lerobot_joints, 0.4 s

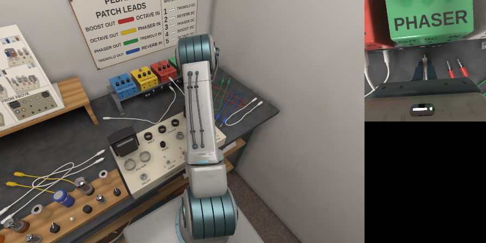R joints 24 51 -14 75 34 42 -57, 667 -327 45, 35 1 -94, 5 -100 1, 11. Torso joints 518. Base. Head -30 50. Camera -10 112 666, 56 -32 -76, -50 -87 0
{"j1.pos": 23.6, "j2.pos": 50.6, "j3.pos": -14.3, "j4.pos": 75.3, "j5.pos": 34.2, "j6.pos": 42.0, "j7.pos": -57.1, "grip.pos": 10, "t1.pos": 518.1, "forward.pos": 0.0, "left.pos": 0.0, "turn_left.pos": 0.0, "pan.pos": -29.9, "tilt.pos": 49.6}

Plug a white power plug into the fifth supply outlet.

{"j1.pos": 23.3, "j2.pos": 51.7, "j3.pos": -14.3, "j4.pos": 73.6, "j5.pos": 33.9, "j6.pos": 42.6, "j7.pos": -56.6, "grip.pos": 0, "t1.pos": 518.1, "forward.pos": -0.1, "left.pos": 0.0, "turn_left.pos": 0.0, "pan.pos": -29.9, "tilt.pos": 49.6}
